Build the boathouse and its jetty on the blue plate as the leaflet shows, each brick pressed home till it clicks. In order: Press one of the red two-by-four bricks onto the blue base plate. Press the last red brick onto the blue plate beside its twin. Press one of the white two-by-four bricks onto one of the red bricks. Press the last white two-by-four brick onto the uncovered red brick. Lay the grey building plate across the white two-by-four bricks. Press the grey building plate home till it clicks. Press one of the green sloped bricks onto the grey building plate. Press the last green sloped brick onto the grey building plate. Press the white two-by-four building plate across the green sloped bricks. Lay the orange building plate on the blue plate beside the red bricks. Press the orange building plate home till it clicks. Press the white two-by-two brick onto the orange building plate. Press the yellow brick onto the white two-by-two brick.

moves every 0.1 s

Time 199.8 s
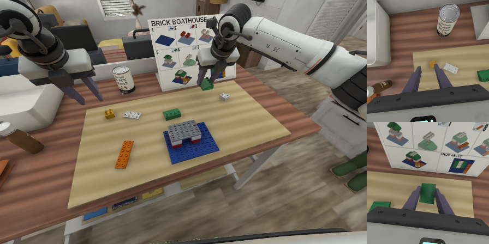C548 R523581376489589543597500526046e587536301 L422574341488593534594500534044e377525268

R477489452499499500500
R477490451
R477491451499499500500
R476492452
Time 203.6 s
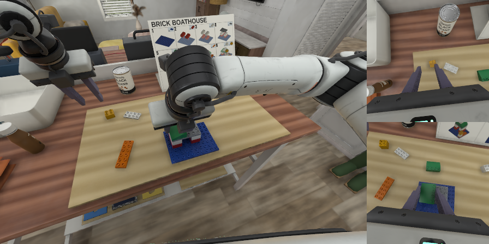C548 R493584318488589543596499528047e574535305 L422574341487593534594500534044e377525268

hold
R500512500
R500505500498499500513
R500501500
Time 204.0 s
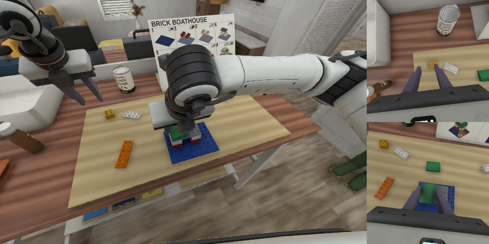C548 R494584318488590543596499528047e574534305 L422574341487593534594500534044e377525268

R500500500
R500499500
R500499500500500501500
hold
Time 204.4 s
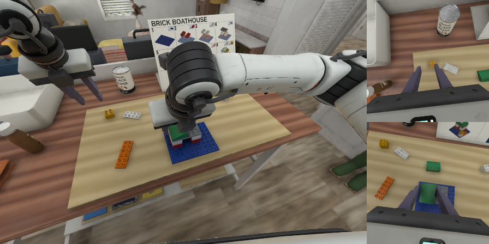C548 R494584318487590542596500529060e575534304 L422573341487593534594500534044e377525268

hold
hold
hold
R500493500 L508501501500500500540
R502485501 L517501502
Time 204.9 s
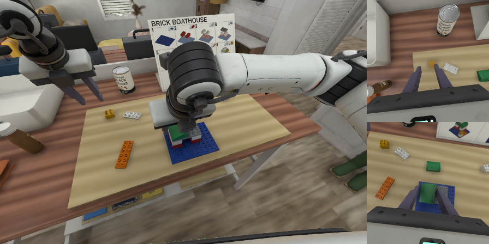C548 R494583318487590542596500529060e575534304 L423574341487593534594500534044e378525268

R510479506500498499500 L529501504
R520478511499496499500 L539502506
R532483516499495500500 L547503507e529492528
R539490520499494500500 L550503507
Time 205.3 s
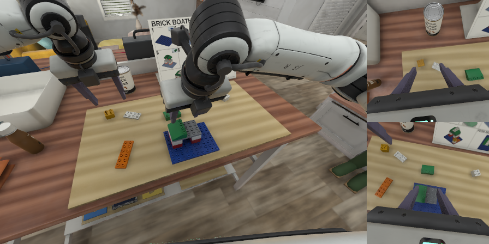C548 R502574322486590541594500533060e584530302 L440575343487593534594500534084e387523278

R542495522498493499500 L551504507
R543496523498493499500 L550507507
R543497522499493499500 L549509507
R543498522499493499500 L550511507
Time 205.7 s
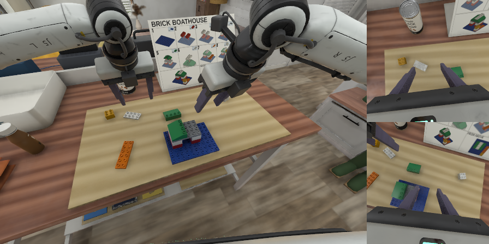C548 R521572331482591537590500543060e603533292 L462577346487593534594501535084e404522289

R543499522499493499500 L550512507
R542502522499493499500 L548513507
R543503522499493499500 L542515506500500499500
R542503522499493499500 L535516505
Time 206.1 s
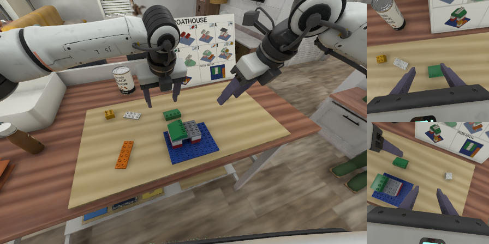C548 R537572339480592534586500552060e614536282 L480582348487593533594501535084e422525296

R538504520499494499500 L521516503
R533503518500495499500 L508515501
R525502513500496499500 L500509500
R516502508500497499500 L499503500
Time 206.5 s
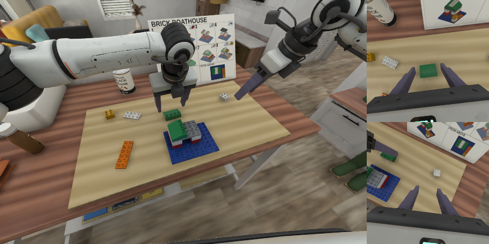C548 R554574348477593530580500559060e619537277 L488589349488593533594500535084e427528297

R508501504
hold
hold
hold
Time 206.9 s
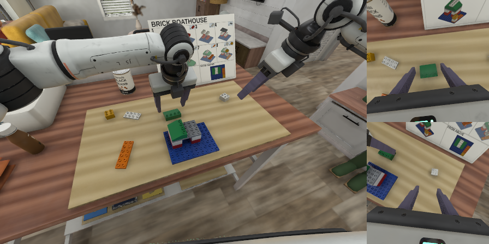C548 R556574349478593530580500560060e619537277 L488589349488593533594500535084e427528297

L500504499
L500509498
L500513499
L500514499
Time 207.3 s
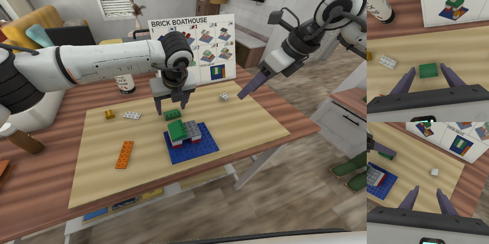C548 R556574349478593530580500560060e619537277 L488593348488593534594500535084e426529298

L500513499
L500510500
L500506500
hold
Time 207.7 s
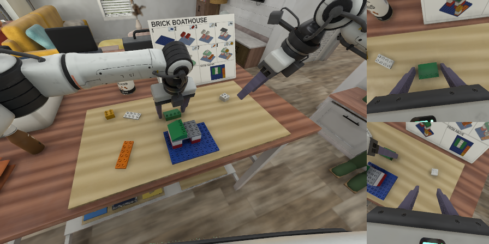C548 R556574349478593530580500560060e619537277 L488597348488593533594500535084e426532298

hold
L500499500500500500460
L500499500500500500460
L500500501500500500460
L500500500500500500460
